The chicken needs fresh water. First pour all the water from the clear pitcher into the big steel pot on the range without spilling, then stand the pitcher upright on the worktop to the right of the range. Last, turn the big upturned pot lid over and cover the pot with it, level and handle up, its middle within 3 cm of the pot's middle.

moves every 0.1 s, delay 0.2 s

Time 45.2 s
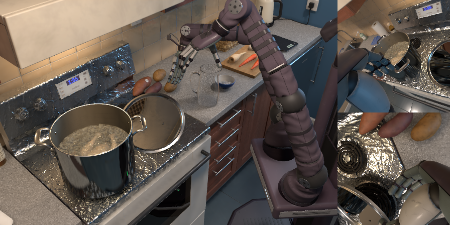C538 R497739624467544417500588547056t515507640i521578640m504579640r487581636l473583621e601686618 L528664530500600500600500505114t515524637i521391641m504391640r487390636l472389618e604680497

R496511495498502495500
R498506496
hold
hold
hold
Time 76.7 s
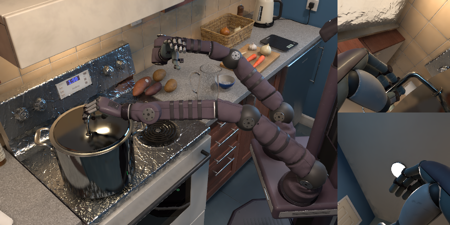C538 R509674562523501403523403505060t515504639i521579640m504580641r487580636l472583620e575709625 L421707510420560504559579486000t515454637i523455642m504458639r487459636l472453620e572705505

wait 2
Li494523487
Lt504471482i495522488m500507496
L502499499t501487492i498510495m499503498l500501500
Lt499503499i502498502m499499501r500499500l500499500
Lt499505499i503495501m500496501r500497500l500497500
Lt498506499i502493501m500494501r499495500l500495500
Lt498514500i501486500m499487502r500488500l499488501
Lt498527502i500480499m499476503r500482500l500478500
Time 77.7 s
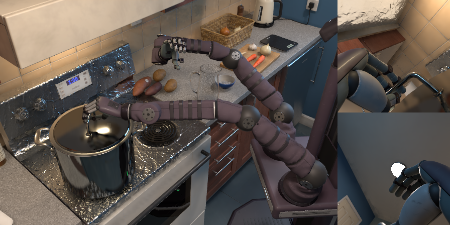C538 R509674562523501403523403505060t515504639i521579640m504580641r487580636l472583620e575709625 L421707510420560505559580486000t515458635i525450643m503458638r487456636l472450620e572705505

Lt499523503i499483499m500483501r500479500
Lt501514502i498491499m501486501r500486500
Lt501505501i497498499m501494500r500492500
hold
Li498501499
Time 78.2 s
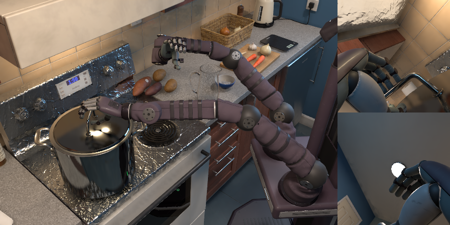C538 R509674562523501403523403505060t515504639i521579640m504580641r487580636l472583620e575709625 L421707510420560505559579486039t514485638i523430642m503432641r487432636l472429620e572705505

Lt501500501
hold
Lt501499501
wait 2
L503498499
L506497499
L509493499502500500500
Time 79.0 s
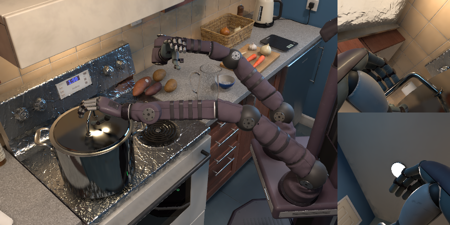C538 R509674562523501403523403505060t515504639i521579640m504580641r487580636l472583620e575709625 L421707510420560505559579486039t515485640i521431641m504431641r487430636l472428620e572705505

L512489499503500500500
L517484498504500500500
L524480497504500500500
L532477497504500500500
L539476496504500499500
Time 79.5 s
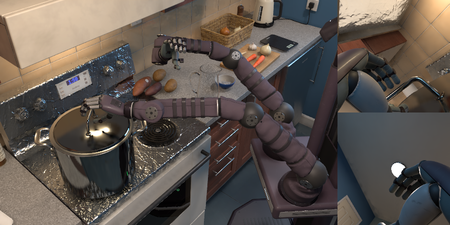C538 R509674562523501403523403505060t515504639i521579640m504580641r487580636l472583620e575709625 L425704510420560507559580489039t515485640i521431641m504431641r487430636l472428620e577700505

L546477495503500499500
L552478494
L557479494
L560479493
L560480493
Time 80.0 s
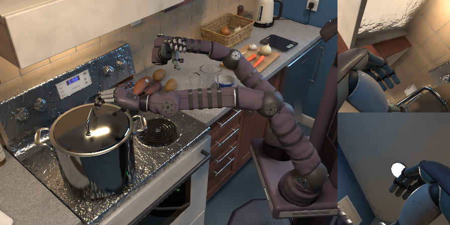C538 R509674562523501403523403505060t515504639i521579640m504580641r487580636l472583620e575709624 L442694509420560509559580493039t515485640i521431641m504431641r487430636l472428620e596685504

L557482492
L551484493
L543486494
L533489496
L524492497
